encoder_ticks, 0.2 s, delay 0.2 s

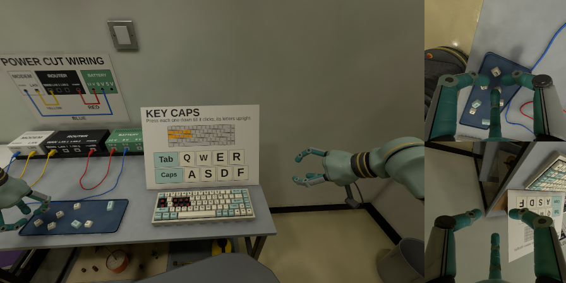R joints -14 59 40 133 108 -98 -7, 394 -405 130, 65 27 -71, 26 80 54, 56, tips 0 -36 147, 31 18 147, -31 18 146. L joints 88 57 -92 83 -124 105 33, 527 414 47, 0 0 -100, 77 64 0, 22, tips 0 19 133, 17 -10 133, -16 -9 133. Torso joints 265. Base. Camera 107 -25 535, 77 -22 -60, -28 -96 0
1892,2715,2500,3566,3282,929,1964,56,0,-36,147,31,18,147,-31,18,146,3049,2701,1006,2997,639,3239,2423,22,0,19,133,17,-10,133,-16,-9,133,265,0,0,2048

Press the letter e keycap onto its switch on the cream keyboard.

1892,2714,2500,3566,3282,928,1963,56,0,-36,147,31,18,147,-31,18,146,2990,2694,1015,2985,640,3179,2447,22,0,19,133,16,-9,133,-16,-9,132,265,0,0,2048
